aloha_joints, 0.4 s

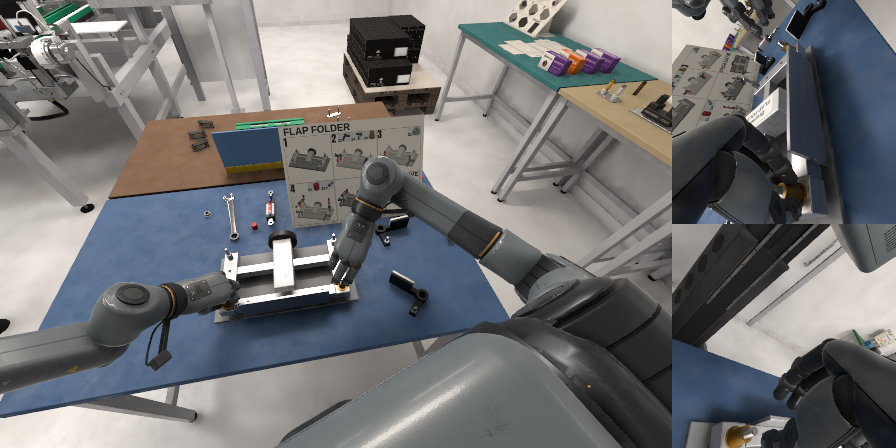R joints 7 50 -14 103 -85 98 69, 377 -187 132, 10 23 -97, -68 73 11, 31, tips 17 23 124, 26 70 125, 6 71 125, -13 40 66. L joints 79 66 -122 114 -22 -5 74, 462 83 66, 29 1 -96, -14 99 -4, 11, tips 16 -31 123, 25 -59 125, 6 -59 124, -13 -41 60. Torso joints 757. Base. Head -27 50. Camera 119 -34 657, 57 -29 -77, -45 -89 0
[1.387, 1.159, -2.125, 1.987, -0.388, -0.090, 1.297, 0.12, 0.016, -0.031, 0.123, 0.025, -0.059, 0.125, 0.006, -0.059, 0.124, -0.013, -0.041, 0.060, 0.127, 0.865, -0.244, 1.790, -1.484, 1.712, 1.206, 0.32, 0.017, 0.023, 0.124, 0.026, 0.070, 0.125, 0.006, 0.071, 0.125, -0.013, 0.040, 0.066, 0.757, 0.000, 0.000, 0.000, -0.464, 0.880]

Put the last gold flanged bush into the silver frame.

[1.380, 1.159, -2.120, 1.984, -0.391, -0.088, 1.294, 0.14, 0.016, -0.030, 0.123, 0.025, -0.061, 0.125, 0.006, -0.060, 0.124, -0.013, -0.041, 0.059, 0.128, 0.865, -0.245, 1.789, -1.484, 1.712, 1.206, 0.32, 0.017, 0.023, 0.124, 0.026, 0.070, 0.125, 0.006, 0.071, 0.125, -0.013, 0.040, 0.066, 0.757, 0.000, 0.000, 0.000, -0.464, 0.880]
